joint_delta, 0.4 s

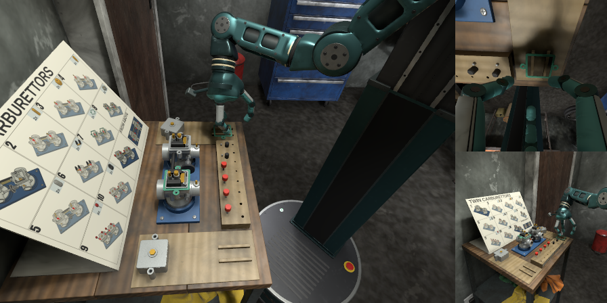R joints 73 22 70 34 -106 95, 228 -338 63, -19 18 -97, -91 -40 10, 68, tips 0 -42 153, 36 21 152, -37 21 152. Torso joints 836. Base. Camera 657 40 520, -52 -46 -72, -72 69 8

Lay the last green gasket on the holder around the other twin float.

R513501491478509496501t500500500i500501500m500500501 B500500500
